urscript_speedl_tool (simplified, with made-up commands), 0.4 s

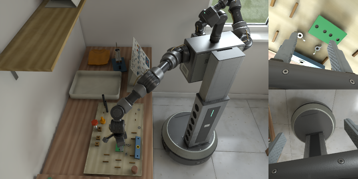R 518 1071 1509, 0 100 -1, 97 0 25, 110. L -112 1166 621, -1 100 -1, -28 1 96, 57. Base. Camera 2063, -2 73 68, 100 2 0

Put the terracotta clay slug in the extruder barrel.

right: speedl(in_tool([0.001, -0.002, 0.000, 0.00, 0.00, 0.00]), a=5)
right: rq_move(0)
left: speedl(in_tool([0.000, -0.004, 0.000, 0.00, 0.00, 0.00]), a=5)
left: rq_move(122)
set_base([-0.098, -0.007, 0.354])
